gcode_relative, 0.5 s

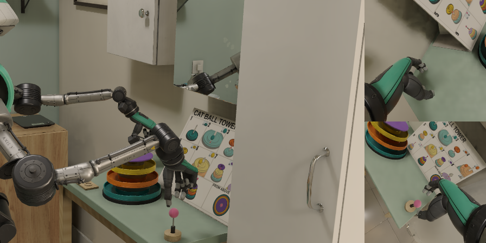R 547 -346 120, -1 0 -100, 74 67 -1, 53, tips 15 13 124, 24 81 125, 6 81 125, -10 40 66, -21 39 60. L 661 235 86, 0 0 -100, -94 34 0, 62, tips 15 -8 125, 24 -85 126, 7 -86 125, -10 -41 66, -21 -40 59. Base. Camera -13 -1717 696, 37 90 -24, 93 -37 5

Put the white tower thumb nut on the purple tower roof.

T1 G91 G1 X0.0 Y0.0 Z0.0 A0.0 B0.0 C0.0 S52.8
T2 G91 G1 X32.1 Y58.5 Z-26.9 A-0.4 B0.0 C1.5 S62.7
T2 M100 (little) -0.2 1.0 -0.1
